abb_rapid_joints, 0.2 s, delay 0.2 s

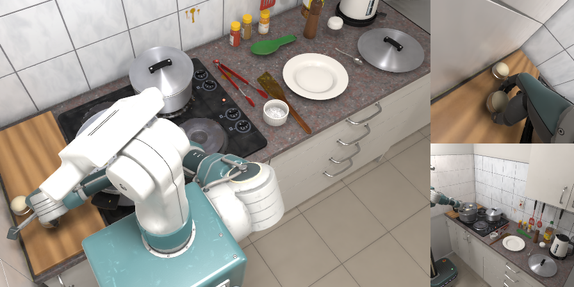R joints 57 -2 -92 81 21 -72 75, 488 227 35, 1 0 -100, 95 30 1, 51, tips 15 11 125, 24 78 126, 6 77 126, -10 40 66, -21 39 60. Torso joints 884. Base. Camera -178 56 1084, 49 -30 -82, -52 -85 -1
MoveAbsJ [56.8,-2.0,-92.0,80.6,21.0,-72.1,75.2], vmax, fine, tool0;
g_MoveTo 50.9;
Set_thumb [14.8,11.3,124.7];
Set_index [24.0,77.9,125.6];
Set_middle [6.3,76.6,126.0];
Set_ring [-9.8,40.2,66.0];
Set_little [-21.5,39.1,59.6];
Set_torso [884.0];
Set_base [0.0,0.0,0.0];

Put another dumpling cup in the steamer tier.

g_MoveTo 35.2;
Set_thumb [14.8,15.2,124.8];
Set_index [24.0,73.4,125.6];
Set_middle [6.3,72.9,125.0];
Set_ring [-9.8,40.5,66.4];
Set_little [-21.3,39.2,59.7];
